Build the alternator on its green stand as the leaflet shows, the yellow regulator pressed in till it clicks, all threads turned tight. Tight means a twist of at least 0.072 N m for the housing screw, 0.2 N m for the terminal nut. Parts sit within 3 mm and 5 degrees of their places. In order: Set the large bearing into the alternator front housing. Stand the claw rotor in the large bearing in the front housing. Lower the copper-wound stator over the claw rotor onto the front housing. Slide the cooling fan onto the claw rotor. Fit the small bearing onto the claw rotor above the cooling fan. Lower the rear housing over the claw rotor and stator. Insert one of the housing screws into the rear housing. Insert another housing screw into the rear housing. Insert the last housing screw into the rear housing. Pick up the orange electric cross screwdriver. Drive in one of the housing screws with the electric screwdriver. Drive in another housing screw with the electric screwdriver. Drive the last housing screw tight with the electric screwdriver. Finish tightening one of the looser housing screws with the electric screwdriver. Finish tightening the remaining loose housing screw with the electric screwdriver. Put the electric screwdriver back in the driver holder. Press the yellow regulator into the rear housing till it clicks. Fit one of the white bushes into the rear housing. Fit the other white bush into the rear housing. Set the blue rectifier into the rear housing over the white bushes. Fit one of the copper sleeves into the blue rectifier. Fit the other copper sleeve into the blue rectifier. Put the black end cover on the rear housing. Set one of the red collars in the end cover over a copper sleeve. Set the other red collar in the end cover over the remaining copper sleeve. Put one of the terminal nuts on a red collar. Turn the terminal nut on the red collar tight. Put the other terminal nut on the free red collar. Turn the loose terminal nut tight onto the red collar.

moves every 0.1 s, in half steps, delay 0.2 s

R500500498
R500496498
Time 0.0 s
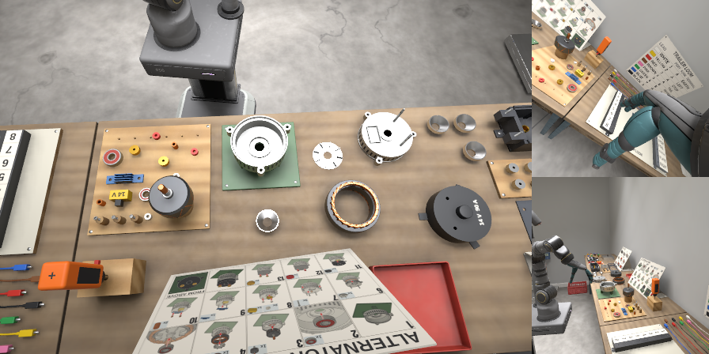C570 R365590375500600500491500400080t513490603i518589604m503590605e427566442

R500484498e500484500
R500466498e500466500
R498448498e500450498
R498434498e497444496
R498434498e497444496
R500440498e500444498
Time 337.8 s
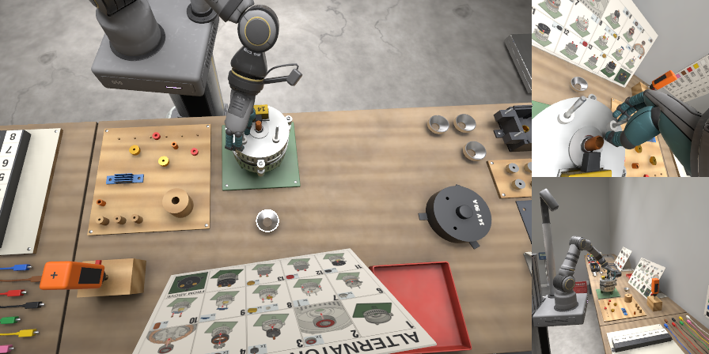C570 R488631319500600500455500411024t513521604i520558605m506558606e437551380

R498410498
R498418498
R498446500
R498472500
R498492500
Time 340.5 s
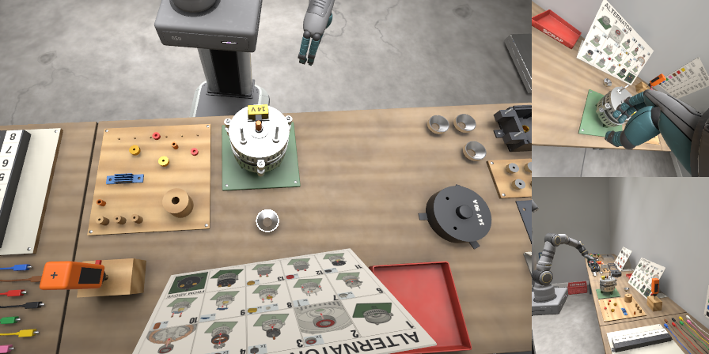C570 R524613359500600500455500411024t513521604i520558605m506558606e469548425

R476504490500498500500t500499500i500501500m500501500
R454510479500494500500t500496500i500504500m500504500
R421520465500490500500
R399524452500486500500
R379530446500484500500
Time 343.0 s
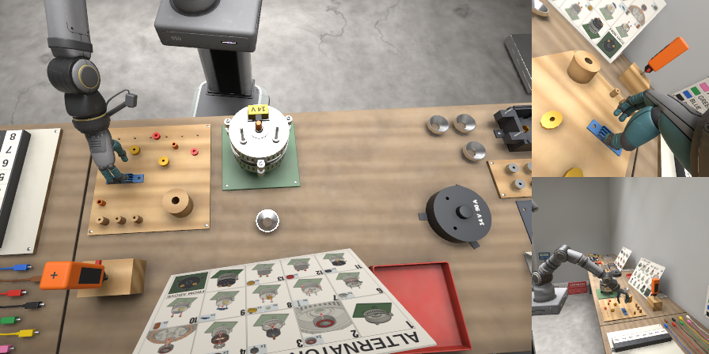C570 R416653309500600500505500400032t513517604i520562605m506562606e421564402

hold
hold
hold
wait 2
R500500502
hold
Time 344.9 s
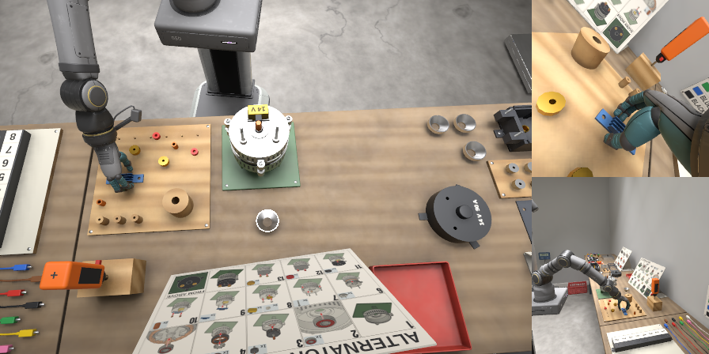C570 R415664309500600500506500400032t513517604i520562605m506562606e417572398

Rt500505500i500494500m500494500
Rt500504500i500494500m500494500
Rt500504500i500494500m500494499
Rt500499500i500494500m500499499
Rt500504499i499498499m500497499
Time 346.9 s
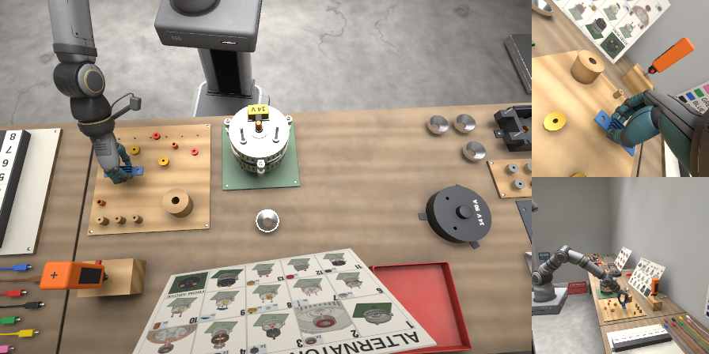C570 R420652310500600500506500400015t513525604i520552605m506553606e422564402

R623412518
R625416517
R629420519
R631422516
R633426516
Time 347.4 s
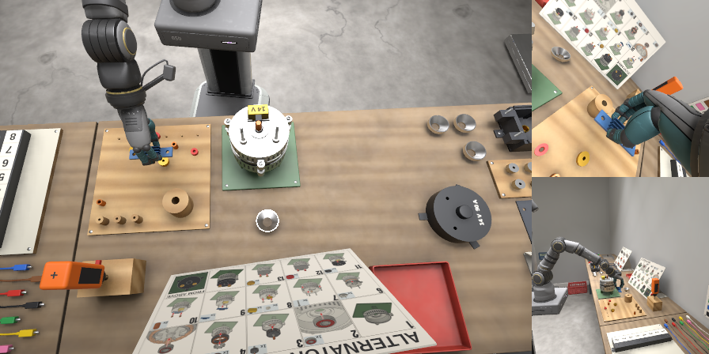C570 R442634312500600500506500400015t513525604i520552605m506553606e439552409

R633430516
R635434518
R635440518
R631448518
R622464516
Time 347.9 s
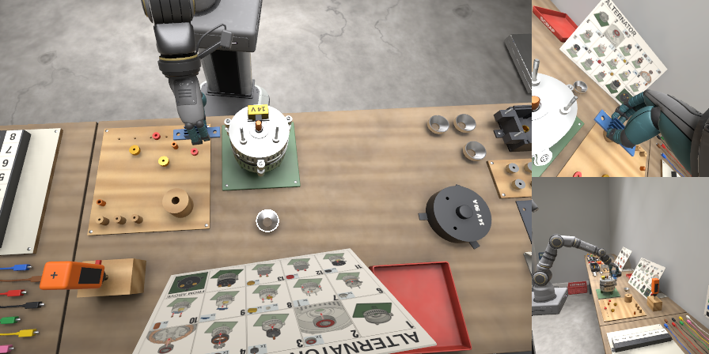C570 R472617316500600500506500400015t513525604i520552605m506553606e450548415

R606488514
R583512510
R552528507
R527534504
R508524501
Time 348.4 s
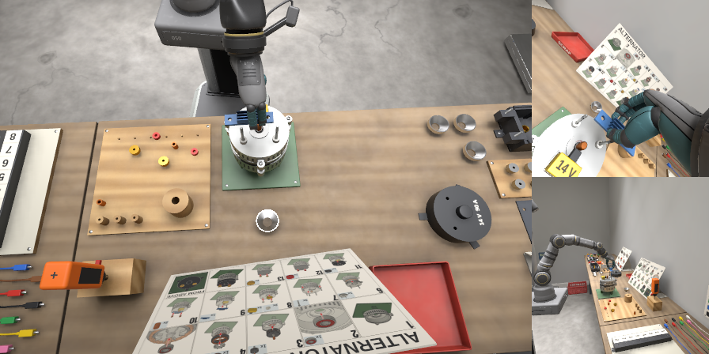C570 R497611320500600500506500400015t513525604i520552605m506553606e458549414

R500514500
hold
hold
hold
hold
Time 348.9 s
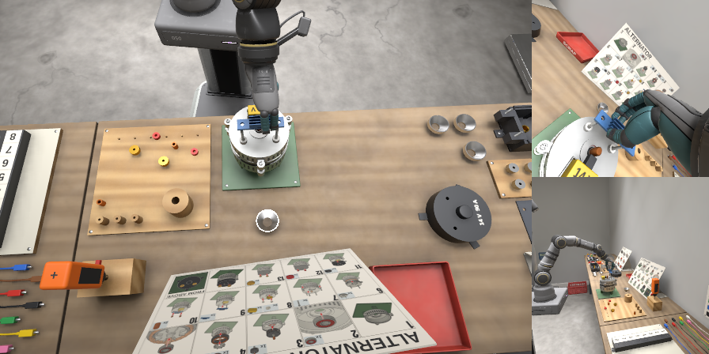C570 R501616320500600500506500400015t513525604i520552605m506553606e459550413

hold
hold
R496498499
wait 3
R498500498498500502500
R498500498496502503500
R497502496494502503500
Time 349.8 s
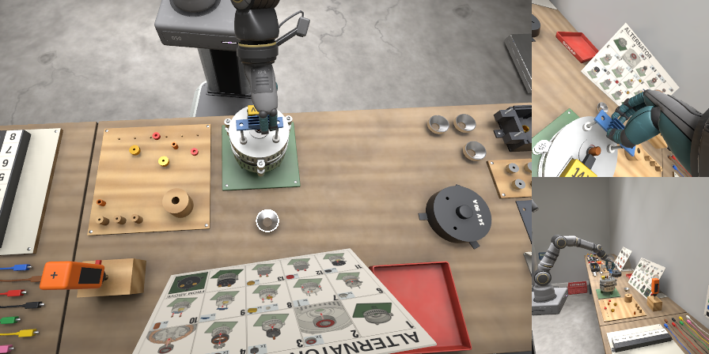C570 R501616320500600500506500400015t513525604i520552605m506553606e459550413

R497502496492502503500
hold
hold
hold
hold
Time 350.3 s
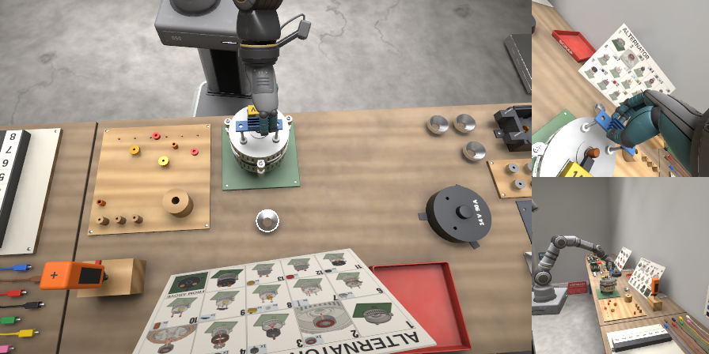C570 R500617319498600497505497400015t513525604i520552605m506553606e460550413

R498502500
R498506500
R498508500
R498510500
R500516500
R500524500
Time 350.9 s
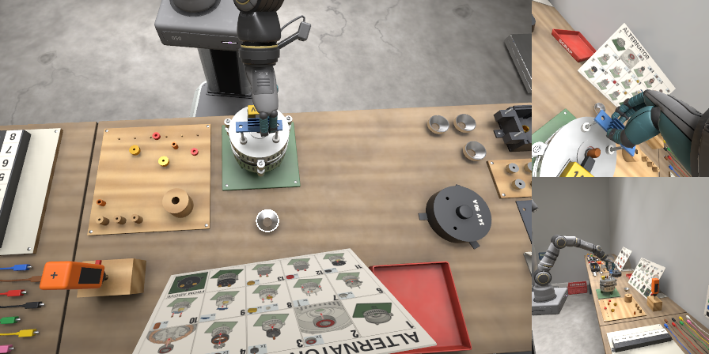C570 R500617319498600496505496400015t513525604i520552605m506553606e460550413

R498540500e500508486
R498550500
R498552500
R498542500
R498526502
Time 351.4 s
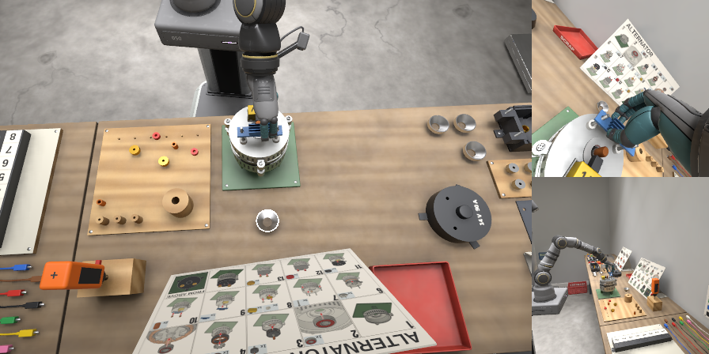C570 R500624320498600496505497400015t513525604i520552605m506553606e460551411

R498512500
hold
hold
hold
Rt501508498i499496498m499496498
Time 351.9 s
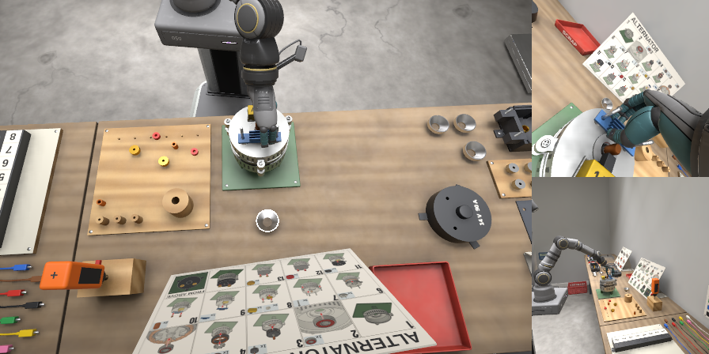C570 R501630320498600496505496400015t513525604i520552605m506553606e461552410

Rt500501500i500499500m500499500
Rt500499500i500501500m500501500
Rt500499500i500502500m500502500
Rt500498500i500502500m500503500
Rt500498500i500503500m500503500
Rt500495500i500506500m500506500
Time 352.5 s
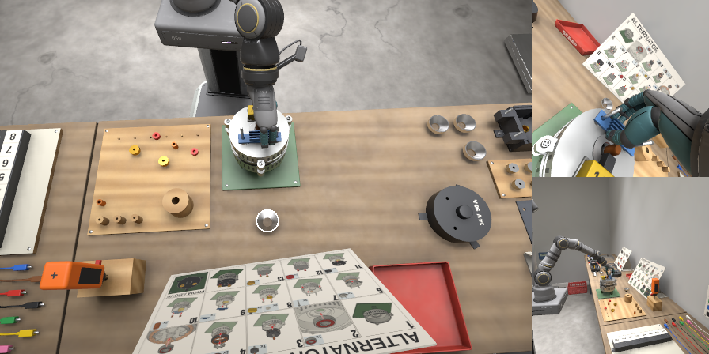C570 R501629320498600496505496400019t513523604i521554605m506554606e461552410

Rt500497500i500505500m500504499
hold
hold
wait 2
R498476500t500503500i499498500m500499500
R494452499t501508499i499495499m499497499
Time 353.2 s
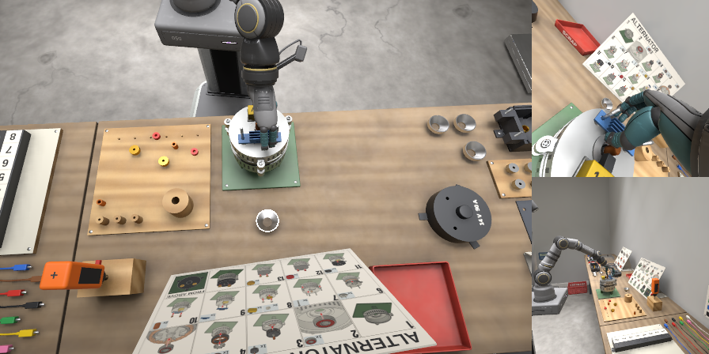C570 R501629320498600496505496400028t513519604i521560606m506560605e461552410

R481428495500502500500t500503500i499498500m500499500
R460422489502506500500t500508498i500496499m500496499
R426436480502510500500t499497500i500501500m500500501
R394460471502516500500
R368490464502520500500t500495501
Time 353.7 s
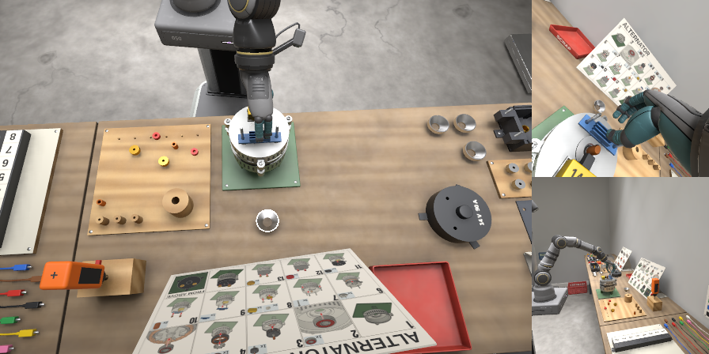C570 R497618319498600497503497400018t513525604i520556605m506557604e459550412

R357512461502522500500
R353530460500522500500
R354542462500520498500
R356550462500520498500
R358552463502520498500
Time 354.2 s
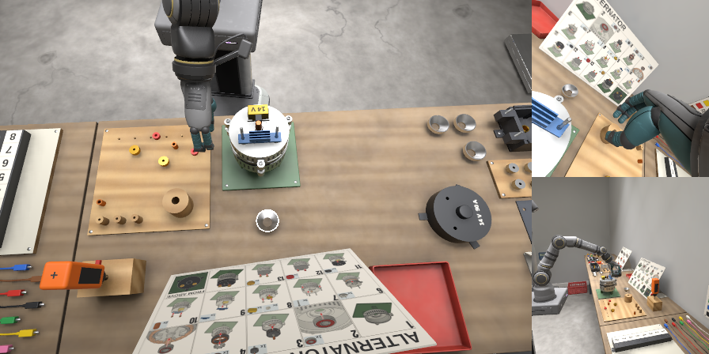C570 R470618311498600498489498401024t513521604i520557605m505558605e453550412

R360556463502520500500
R360558463502520500500
R362562463500520500500
R362562465500520500500
R364566464500520500500
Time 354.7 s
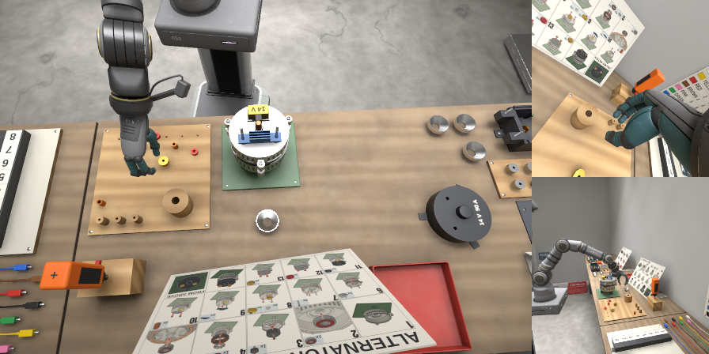C570 R443628304499600499476499403024t513521604i520557605m505558605e445554404

R366568466500520498500
R373572467500520498500
R383574469500518498500
R402574474500514500500
R424570481500512500500
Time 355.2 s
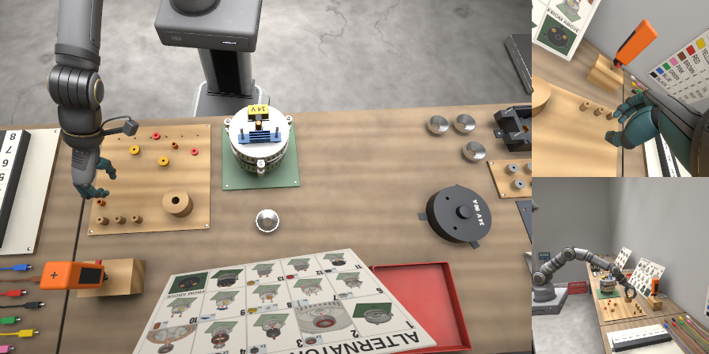C570 R413644296500600500461500408024t513521604i520558605m505558605e435566394

R453562488
R475552494
R492534499
hold
hold
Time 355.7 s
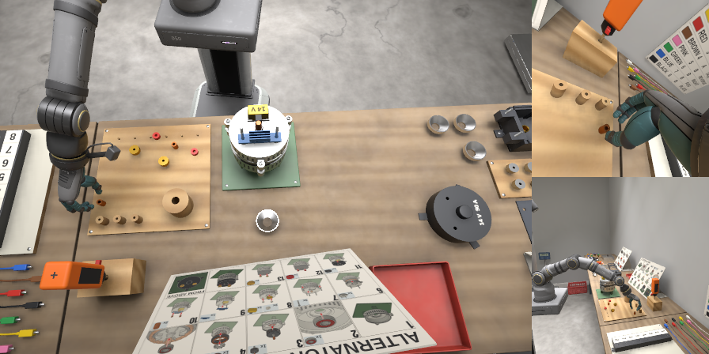C570 R400658293500600501455501411024t513521604i520558605m505558605e429579387

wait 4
R502498500
hold
hold
R500500500
hold
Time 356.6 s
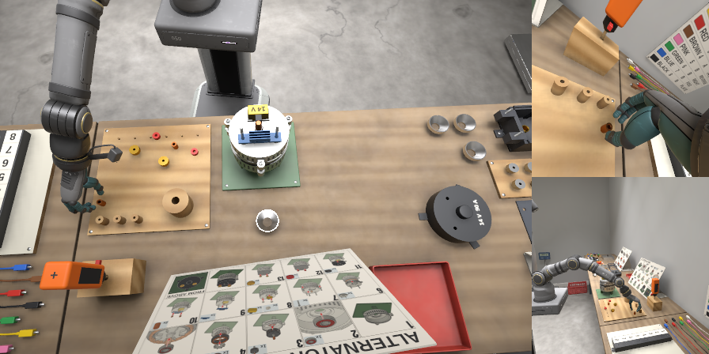C570 R400659293500600500455500411024t513521604i520558605m505558605e429580386

hold
R498512500
R498524500
R498530500
R500528500498500500500
hold
R498510502
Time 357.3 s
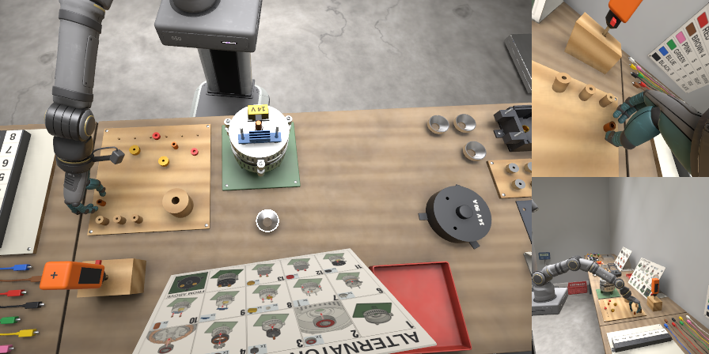C570 R400662293500600500455501411024t513521604i520558605m505558605e429582386

R498502500
Rt500503500i500498500m500497500
Rt500505500i500496500m500495500
Rt500505500m500495500
Rt500504500i500496500m500494500
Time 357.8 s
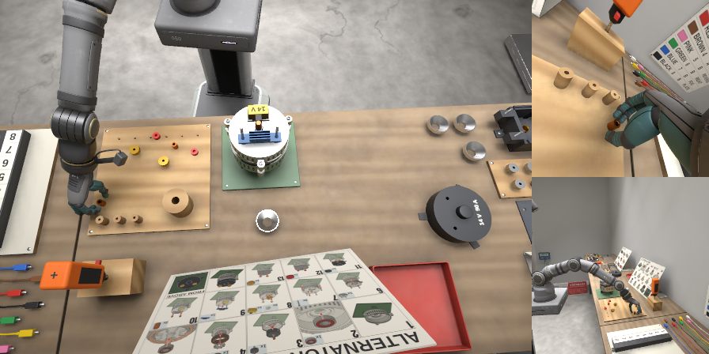C570 R400664293500600500455500411023t513521604i520557605m505557605e429583385

Rt500504500i500496500m500494500
Rt500504500i500496500m500494500
Rt500504500i500496500m500494500
Rt500504500i500496500m500494499
Rt500501500i500499500m500499499
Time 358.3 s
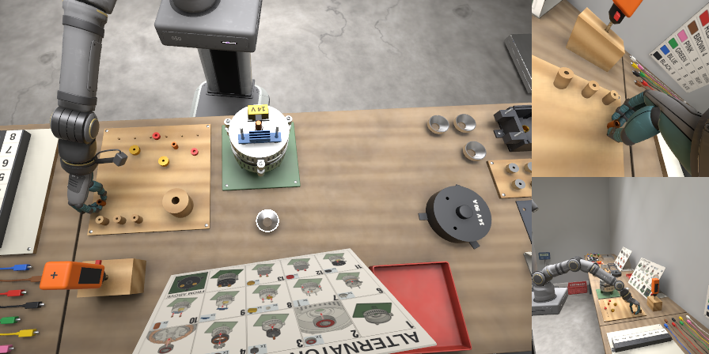C570 R400664293500600500455500411011t513527604i520552605m505550606e429583385

Rt500506498i500499499m500498498
Rt500508497i499498498
Ri499496499m500497499
Ri499495499
Rt501505499i499494499
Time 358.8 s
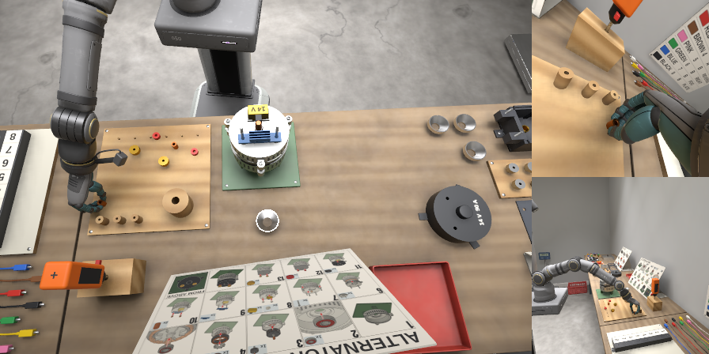C570 R400664293500600500455500411006t513530604i520551605m505546605e429583385

hold
hold
R500492500
R500484500
R500468500
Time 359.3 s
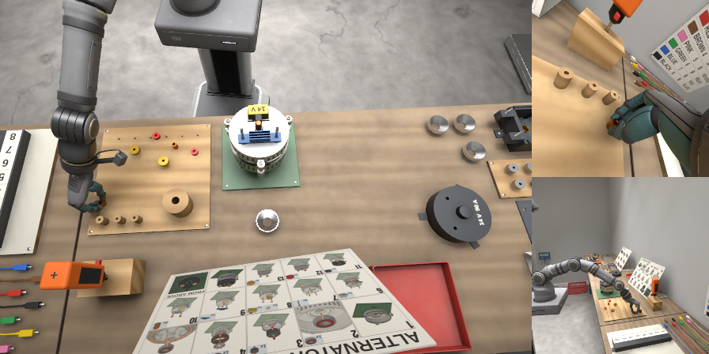C570 R400664293500600500455500411005t513530604i520550606m505544605e429583385

R500454500
R498436500
R500426500
R500424500
R500432500
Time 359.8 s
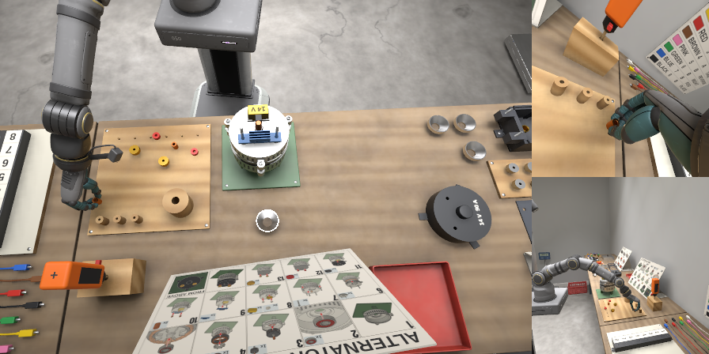C570 R400658293500600500455500411005t513530604i520550606m505544605e429579387

R500456502
R498476500t502507498m500500501
R500494500
hold
hold
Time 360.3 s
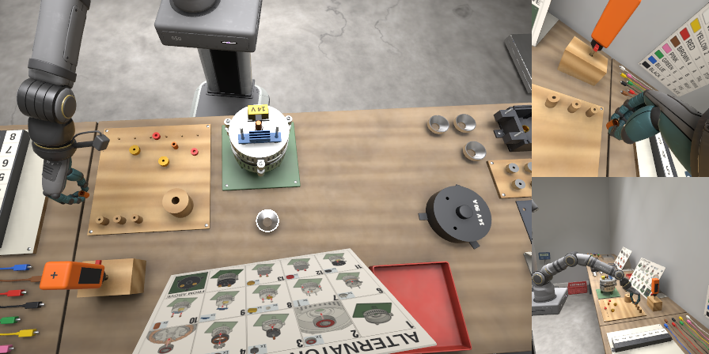C570 R400646293500600500455500411005t513530604i520550606m505545605e429574389

Rt501504499i499495498
B501505500
B501514500
B502526500
B503537500
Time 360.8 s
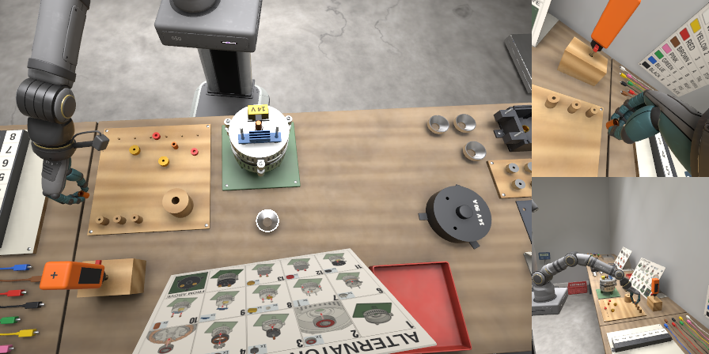C570 R400645292500600500455500411005t513530604i520550605m505545606e430574389

B505547500
B505556500
B506563500
B506568500
B507571500
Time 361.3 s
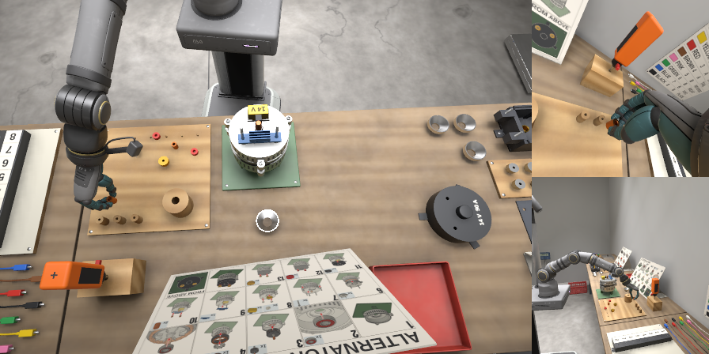C570 R419646289500600500455500411005t513529604i520550605m505545606e448574386

B506574500
B507574500
B506572500
B506568500
B505564500
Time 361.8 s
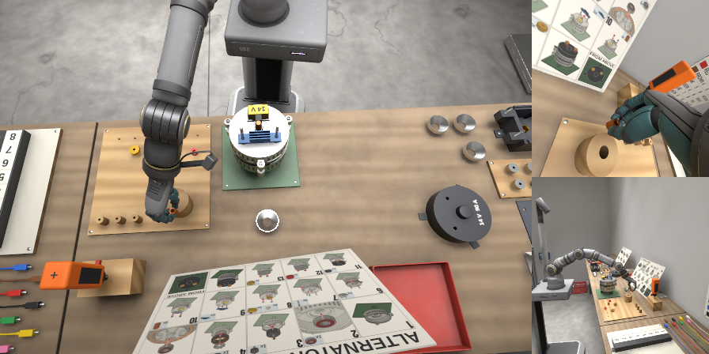C570 R454645283500600500455500411005t513529604i520550605m505545606e483574379

B505557500
B505549500
B504539500
B503529500
B502517500
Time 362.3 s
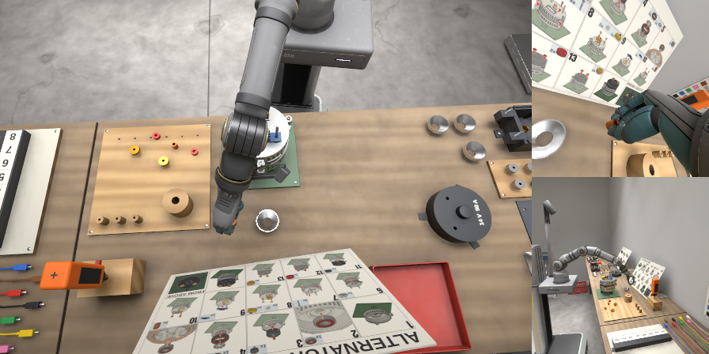C570 R485645277500600500455500411005t513529604i520550605m505545606e513574374

hold
hold
hold
hold
hold
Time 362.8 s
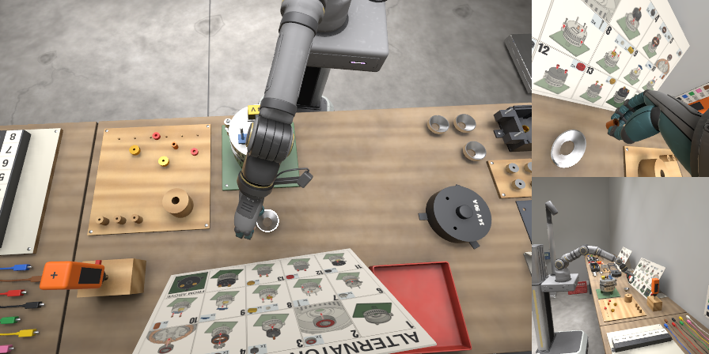C570 R492645275500600500455500411005t513529604i520550605m505545606e521574372

hold
hold
R502488514500494500500
R507476527500486500500
R513458551500476500500
R520444568500466500500
